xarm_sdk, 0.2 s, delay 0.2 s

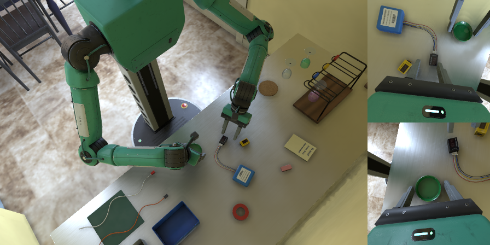R 470 -116 21, -18 50 -85, 95 31 -2, 81. L 524 40 45, 14 -49 -86, -96 -28 1, 45. Camera 865 -349 1107, -43 23 -87, 64 76 -11
right.set_servo_cartesian([469.9, -115.8, 20.9, -178.9, -32.1, 107.5])
right.set_gripper_position(626)
left.set_servo_cartesian([524.2, 40.0, 44.6, 179.6, -30.8, -73.4])
left.set_gripper_position(348)

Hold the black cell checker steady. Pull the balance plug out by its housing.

right.set_servo_cartesian([474.7, -108.5, 55.9, -179.2, -36.2, 107.7])
left.set_servo_cartesian([524.5, 39.9, 44.3, 179.6, -30.8, -73.4])
